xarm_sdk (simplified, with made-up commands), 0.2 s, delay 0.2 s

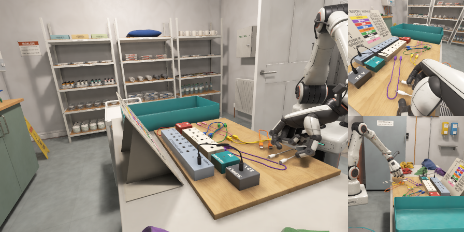R 567 136 55, 52 0 -85, -11 -99 -7, 30, tips 22 30 164, 23 100 158, 9 62 106, -14 57 94, -30 55 85. Base. Camera 1209 407 388, -53 -80 -29, -82 57 -6
arm.set_servo_cartesian([566.6, 136.0, 54.9, -175.2, -31.0, -9.0])
arm.set_gripper_position(185)
arm.move_thumb(22.5, 30.0, 163.6)
arm.move_index(23.2, 100.1, 158.4)
arm.move_middle(8.8, 61.7, 105.5)
arm.move_ring(-14.1, 56.9, 94.0)
arm.move_little(-30.2, 55.3, 84.6)
base.move(0.0, 0.0, 0.0)

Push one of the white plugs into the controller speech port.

arm.set_servo_cartesian([568.1, 152.3, 54.4, -181.9, -30.9, -8.7])
arm.set_gripper_position(73)
arm.move_thumb(23.8, 41.6, 154.2)
arm.move_index(24.7, 87.4, 156.2)
arm.move_middle(8.8, 61.7, 105.6)
arm.move_ring(-14.2, 57.7, 93.3)
arm.move_little(-29.9, 55.3, 84.5)
